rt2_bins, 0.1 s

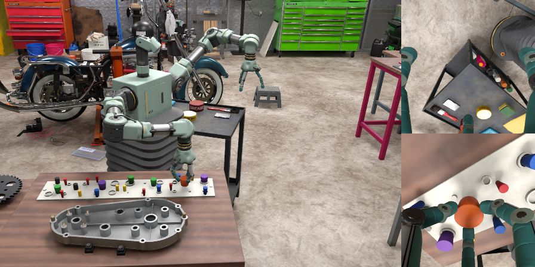R 476 -247 1060, 0 0 -100, -93 37 0, 36, tips 0 -24 146, 23 13 146, -23 14 146. L 414 437 1299, 0 0 -100, 0 -100 0, 142, tips 0 82 147, 71 -41 147, -71 -41 147. Base. Camera 1284 -1331 1909, -50 75 -42, 83 56 1

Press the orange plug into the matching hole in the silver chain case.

0 131 111 133 128 128 128 218 128 128 128 128 128 128 128 128 128 128 128 128 128 128 128 0 128 128 128 128 128 128 128 128 128 128 128 128
